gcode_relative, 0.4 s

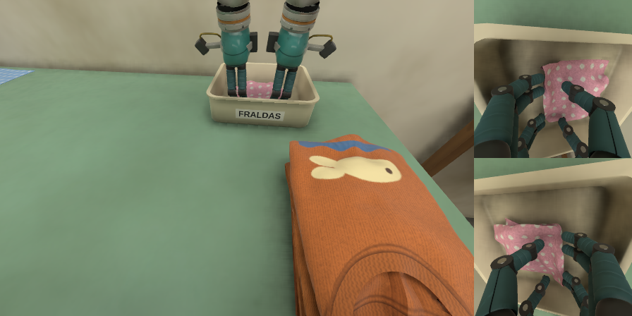R 615 -40 45, 22 6 -97, -98 0 -22, 27, tips 0 -22 145, 12 21 146, -12 21 146. L 613 52 44, 22 -7 -97, 98 0 22, 26, tips 0 22 145, 12 -21 146, -12 -21 147. Base. Head 7 46. Camera 188 10 243, 69 8 -72, 12 -99 0

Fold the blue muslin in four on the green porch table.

T1 G91 G1 X2.7 Y-0.2 Z20.1 A0.0 B0.0 C0.0 S27.2
T2 G91 G1 X2.6 Y0.2 Z20.6 A0.0 B0.0 C0.0 S26.2
